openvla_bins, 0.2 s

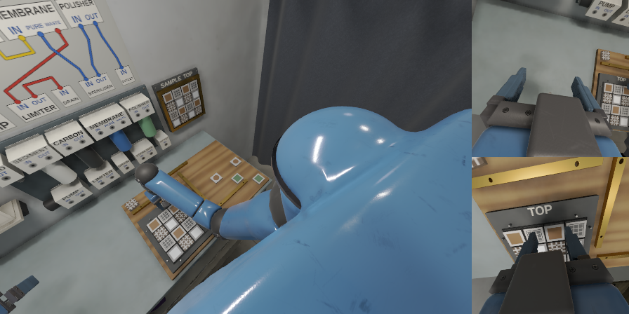R -306 200 776, 1 63 77, 66 -59 47, 56. L -562 353 424, -44 19 88, 68 -57 46, 94. Base. Camera 820, 0 -63 -77

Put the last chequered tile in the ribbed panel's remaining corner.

91 120 121 128 125 126 151 128 128 128 128 128 128 255 128 128 128
